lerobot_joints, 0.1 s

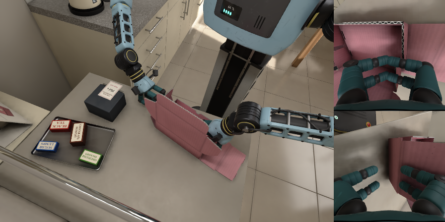R joints 47 64 -89 107 109 -37 -77, 350 -129 47, -5 70 -71, -4 71 70, 40, tips 19 -28 112, 19 28 112, -19 28 112, -19 -28 113. L joints 52 56 -92 122 55 -53 -17, 340 105 46, 9 -35 -93, -3 94 -35, 0, tips 18 3 105, 19 -6 109, -19 -6 109, -19 3 105. Torso joints 732. Base. Camera 696 184 666, -46 -35 -81, -66 75 5
{"right_j1.pos": 47.4, "right_j2.pos": 64.1, "right_j3.pos": -88.7, "right_j4.pos": 107.5, "right_j5.pos": 109.4, "right_j6.pos": -37.3, "right_j7.pos": -77.1, "right_grip.pos": 36, "right_thumb_x.pos": 18.6, "right_thumb_y.pos": -28.0, "right_thumb_z.pos": 112.3, "right_index_x.pos": 18.6, "right_index_y.pos": 27.8, "right_index_z.pos": 112.1, "right_middle_x.pos": -18.6, "right_middle_y.pos": 27.7, "right_middle_z.pos": 112.0, "right_ring_x.pos": -18.6, "right_ring_y.pos": -28.3, "right_ring_z.pos": 112.5, "left_j1.pos": 51.8, "left_j2.pos": 56.3, "left_j3.pos": -91.9, "left_j4.pos": 122.2, "left_j5.pos": 55.1, "left_j6.pos": -53.0, "left_j7.pos": -16.6, "left_grip.pos": 0, "left_thumb_x.pos": 18.5, "left_thumb_y.pos": 2.9, "left_thumb_z.pos": 105.1, "left_index_x.pos": 18.6, "left_index_y.pos": -5.8, "left_index_z.pos": 108.7, "left_middle_x.pos": -18.6, "left_middle_y.pos": -6.2, "left_middle_z.pos": 108.6, "left_ring_x.pos": -18.6, "left_ring_y.pos": 2.5, "left_ring_z.pos": 105.0, "t1.pos": 732.4, "forward.pos": 0.0, "left.pos": 0.0, "turn_left.pos": 0.0}

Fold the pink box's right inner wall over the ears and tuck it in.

{"right_j1.pos": 52.7, "right_j2.pos": 59.3, "right_j3.pos": -93.5, "right_j4.pos": 110.7, "right_j5.pos": 100.4, "right_j6.pos": -34.8, "right_j7.pos": -63.5, "right_grip.pos": 35, "right_thumb_x.pos": 18.6, "right_thumb_y.pos": -28.0, "right_thumb_z.pos": 112.2, "right_index_x.pos": 18.6, "right_index_y.pos": 28.6, "right_index_z.pos": 112.0, "right_middle_x.pos": -18.6, "right_middle_y.pos": 28.0, "right_middle_z.pos": 112.3, "right_ring_x.pos": -18.6, "right_ring_y.pos": -28.1, "right_ring_z.pos": 112.5, "left_j1.pos": 51.1, "left_j2.pos": 56.4, "left_j3.pos": -92.2, "left_j4.pos": 121.6, "left_j5.pos": 54.7, "left_j6.pos": -51.8, "left_j7.pos": -16.7, "left_grip.pos": 1, "left_thumb_x.pos": 18.4, "left_thumb_y.pos": -6.1, "left_thumb_z.pos": 98.2, "left_index_x.pos": 18.6, "left_index_y.pos": 13.1, "left_index_z.pos": 89.6, "left_middle_x.pos": -18.6, "left_middle_y.pos": 11.9, "left_middle_z.pos": 90.0, "left_ring_x.pos": -18.6, "left_ring_y.pos": -12.0, "left_ring_z.pos": 91.9, "t1.pos": 731.3, "forward.pos": -0.1, "left.pos": -0.1, "turn_left.pos": 0.0}
